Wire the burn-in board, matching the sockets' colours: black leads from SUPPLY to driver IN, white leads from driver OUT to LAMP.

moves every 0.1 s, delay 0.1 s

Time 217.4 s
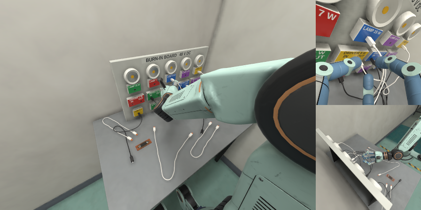C539 R520577385522518596598491480026t500479646i518511646m482510646e539511266 E469539

R489508474491514514500
R489510475492514517500
R488513477492514518500
R487515479491513519500
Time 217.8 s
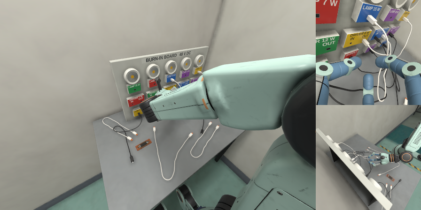C539 R516581373534535587591509460026t500479646i519511646m482510647e542510264 E469539

R486517481490513519500
R486517482490513518500
R486518483491512519500
R486519482492512520500
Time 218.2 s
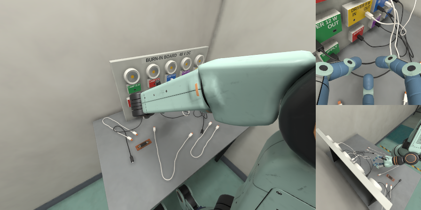C539 R510589364537557573577525441026t500479646i519511646m482510647e541511265 E469539

R487518482494512519500
R487518483496512519500
R487518482497512520500
R487519481498512521500
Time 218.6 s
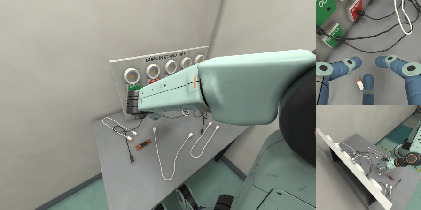C539 R504598356531572562555540426026t500479646i519511646m482510647e541511265 E469539

R488520482500512521500
R488521484502512520500
R489524486504512520500
R490526489506512519500
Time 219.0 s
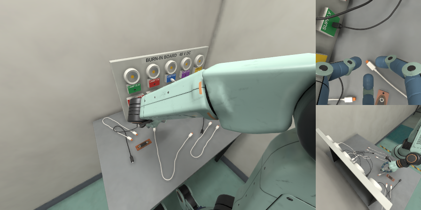C539 R498607348518579559526554420026t500479646i519511646m482510647e543510264 E469539

R493528493507511518500
R494528496507510517500
R496524498506508513500
R498520500504505508500
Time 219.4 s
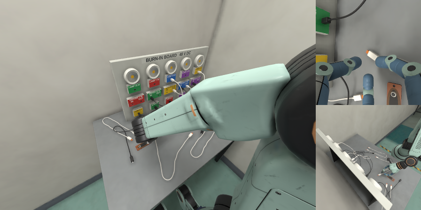C539 R495619346508575565498565424026t500479646i519511646m482510647e541511266 E469539

R499514501502503504500
R500508501
hold
hold
